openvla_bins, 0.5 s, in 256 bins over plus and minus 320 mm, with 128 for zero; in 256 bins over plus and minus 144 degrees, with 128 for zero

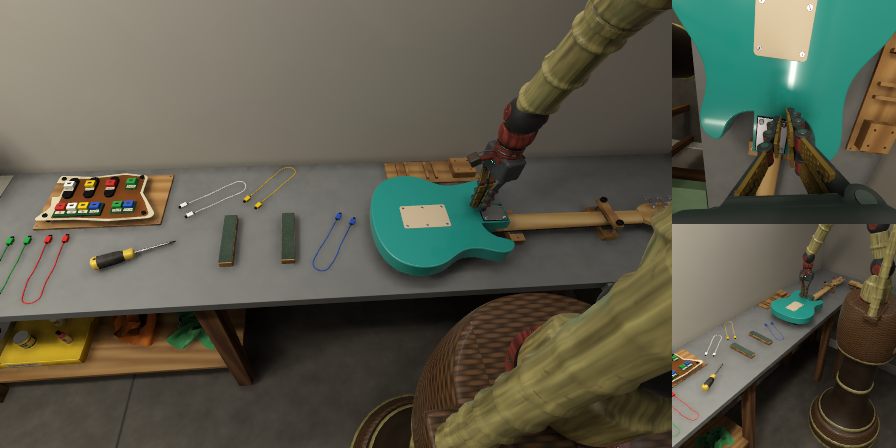R 389 -56 993, -3 63 78, -26 -76 60, 7. Base. Camera 832, 3 -62 -78

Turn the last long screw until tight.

129 126 130 126 163 172 1 128 128 128
